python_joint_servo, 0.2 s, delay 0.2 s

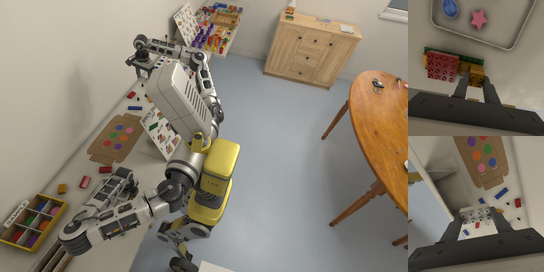R joints 131 49 -121 72 -66 99 -65, 490 -369 1124, 0 0 -100, 99 -13 0, 62. L joints 88 52 -112 135 72 -75 -90, 284 170 847, 0 0 -100, 6 -100 0, 30. Torso joints 398. Base. Camera -122 568 1892, 16 -65 -74, -93 -34 10
right.servo_j([2.278, 0.859, -2.115, 1.255, -1.160, 1.728, -1.141])
right.gripper.move(0.062)
left.servo_j([1.539, 0.901, -1.958, 2.364, 1.256, -1.304, -1.571])
left.gripper.move(0.030)
torso.move(0.398)
base.move(0.000, 0.000, 0.000)

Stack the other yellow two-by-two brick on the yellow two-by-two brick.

right.servo_j([2.276, 0.855, -2.114, 1.250, -1.159, 1.728, -1.141])
right.gripper.move(0.052)
left.servo_j([1.515, 0.906, -1.972, 2.346, 1.234, -1.284, -1.585])
left.gripper.move(0.000)
